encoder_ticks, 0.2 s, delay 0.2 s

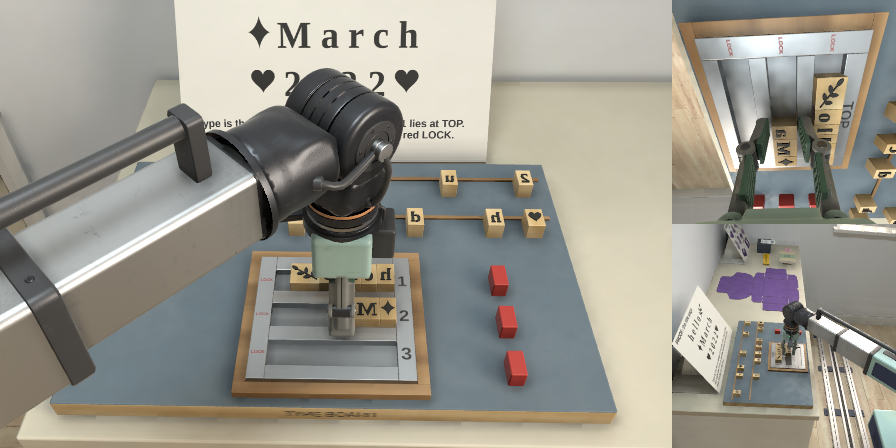R joints -46 89 120 120 0 -89 45, 538 499 56, 0 0 -100, -1 100 0, 34. Torso joints 606. Camera 551 103 584, -3 70 -72, 100 4 -1
1529,3061,120,120,2049,1033,2560,34,606

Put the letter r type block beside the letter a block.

1500,3088,122,122,2049,1006,2589,34,606
